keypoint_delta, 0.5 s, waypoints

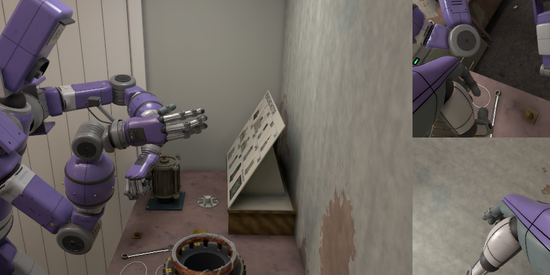R -49 257 861, 79 -18 59, 58 -10 -81, 96, tips 15 -12 123, 21 106 124, 4 106 125, -13 107 122. L -203 601 1081, 10 99 -12, 55 5 83, 12, tips 18 -28 107, 17 -66 108, 7 -43 74, -10 -41 66. Base. Camera 747, 0 35 94, 100 0 0

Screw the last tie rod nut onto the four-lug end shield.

R500501500500500499500499500t500500500 L490545379509497481519495485t500500500i500500500m500500500r500500500
